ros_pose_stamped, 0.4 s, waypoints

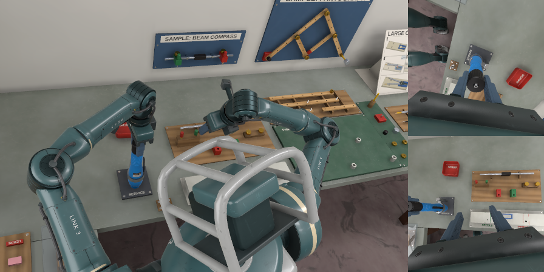R 409 -236 276, 45 -1 -89, -2 -100 1, 60. L 478 -29 209, 0 0 -100, 99 -11 0, 33. Base. Camera -164 316 1112, 49 -45 -74, -52 -84 17
right_pose: {position: {x: 0.4089, y: -0.2360, z: 0.2763}, orientation: {x: 0.972, y: -0.007, z: 0.234, w: 0.006}}
right_gripper: {position: 0.0600}
left_pose: {position: {x: 0.4779, y: -0.0286, z: 0.2095}, orientation: {x: -0.746, y: -0.665, z: -0.002, w: 0.001}}
left_gripper: {position: 0.0333}
base: {forward: 0.0000, left: 0.0000, turn_left: 0.000}

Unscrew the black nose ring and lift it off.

right_pose: {position: {x: 0.4088, y: -0.2360, z: 0.2764}, orientation: {x: 0.972, y: -0.007, z: 0.234, w: 0.006}}
left_pose: {position: {x: 0.4775, y: -0.0288, z: 0.2094}, orientation: {x: -0.747, y: -0.665, z: -0.002, w: 0.000}}
left_gripper: {position: 0.0473}
